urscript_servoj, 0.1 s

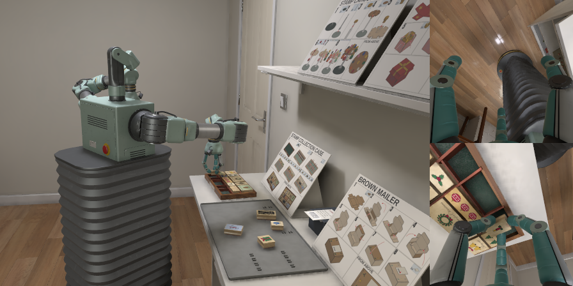R joints 82 17 -91 86 -130 105 126, 524 -48 889, 0 0 -100, 0 100 0, 27, tips 0 -20 147, 18 10 146, -20 12 147. L joints 110 73 -78 133 -115 138 -27, 303 331 1114, 0 -1 -100, 76 -65 0, 142, tips 0 82 147, 71 -41 147, -71 -41 147. Torso joints 375. Base. Camera -797 -1339 1507, 69 68 -25, 70 -71 2
servoj([1.4309, 0.3033, -1.5817, 1.5077, -2.2775, 1.8282, 2.2055]) # right
rq_move(207) # right
set_thumb([0.000, -0.020, 0.147]) # right
set_index([0.018, 0.010, 0.146]) # right
set_middle([-0.020, 0.012, 0.147]) # right
servoj([1.9267, 1.2677, -1.3557, 2.3261, -2.0123, 2.4055, -0.4716]) # left
rq_move(0) # left
set_thumb([0.000, 0.082, 0.147]) # left
set_index([0.071, -0.041, 0.147]) # left
set_middle([-0.071, -0.041, 0.147]) # left
set_torso([0.375])
set_base([0.000, 0.000, 0.0000])

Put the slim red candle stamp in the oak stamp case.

servoj([1.4265, 0.3038, -1.5826, 1.5059, -2.2809, 1.8224, 2.2058]) # right
rq_move(234) # right
set_thumb([0.000, -0.015, 0.145]) # right
set_index([0.017, 0.009, 0.146]) # right
set_middle([-0.015, 0.007, 0.145]) # right
servoj([1.9264, 1.2686, -1.3562, 2.3254, -2.0127, 2.4052, -0.4727]) # left
set_base([0.000, 0.000, -0.0001])
